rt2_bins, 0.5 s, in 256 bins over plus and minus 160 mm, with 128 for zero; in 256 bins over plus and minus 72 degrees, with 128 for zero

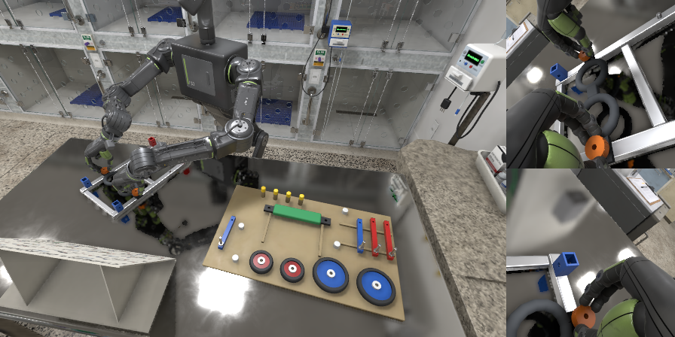R 573 -99 48, 4 -3 -100, 69 -72 5, 19, tips 15 30 124, 23 64 125, 6 65 125, -10 43 56, -22 42 51. L 581 90 44, 1 -5 -100, -17 98 -5, 19, tips 15 -29 124, 23 -65 125, 6 -63 125, -10 -43 56, -22 -41 51. Base. Camera 870 755 725, -61 -39 -69, -54 84 1

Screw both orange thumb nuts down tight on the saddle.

0 128 128 128 128 128 128 243 127 124 129 128 130 129 128 129 128 128 128 128 128 128 128 128 127 128 128 128 128 241 128 130 129 128 127 128 128 126 129 128 128 128 128 128 128 128 128 128
